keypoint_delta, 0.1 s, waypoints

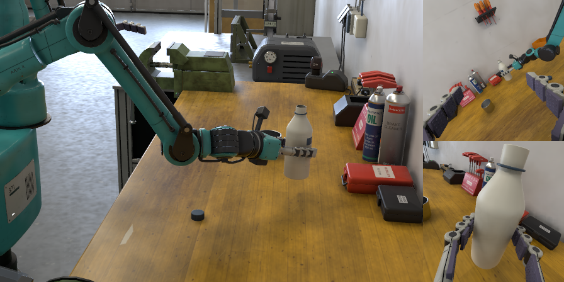R 235 563 1435, 79 26 56, 58 0 -82, 64. L -216 342 1680, 88 7 -48, -47 30 -83, 116. Camera 693, 0 36 93, 100 -1 0

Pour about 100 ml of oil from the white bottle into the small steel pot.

R500500500507499489491498511 L500500500499500499499499499
